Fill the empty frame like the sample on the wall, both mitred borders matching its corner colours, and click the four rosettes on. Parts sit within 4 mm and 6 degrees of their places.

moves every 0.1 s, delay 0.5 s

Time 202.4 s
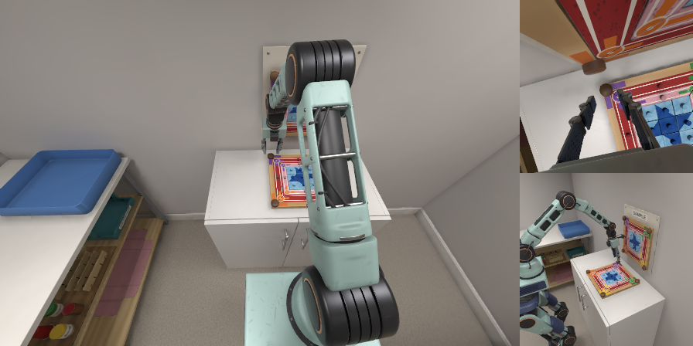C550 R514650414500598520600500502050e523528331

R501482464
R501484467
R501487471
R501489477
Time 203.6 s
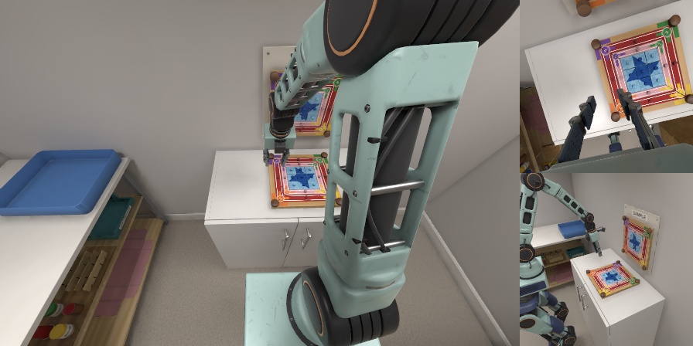C550 R515629376500598520600500502050e526502298

hold
hold
hold
hold
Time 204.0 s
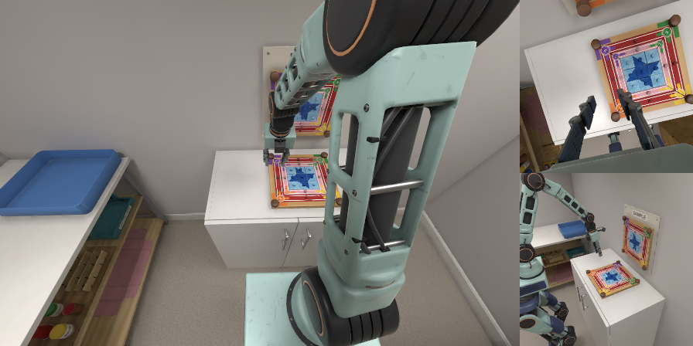C550 R515629377500598520600500502050e526502298

hold
hold
hold
hold
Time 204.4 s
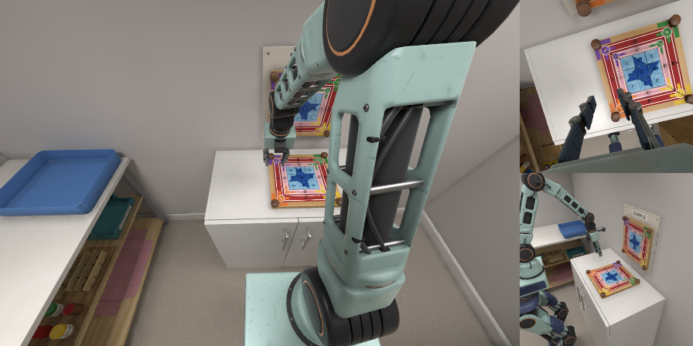C550 R515629377500598520600500502050e526502298

hold
hold
hold
hold
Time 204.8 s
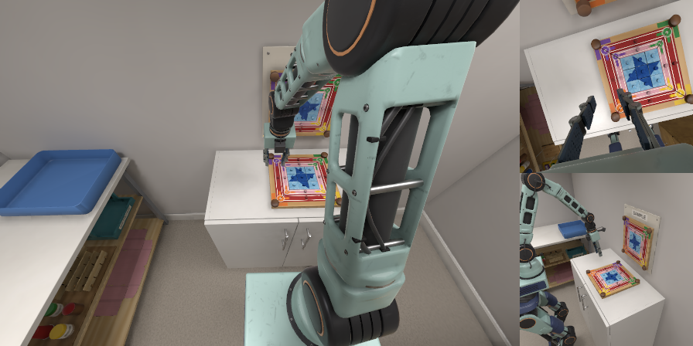C550 R515629377500598520600500502050e526502298

done
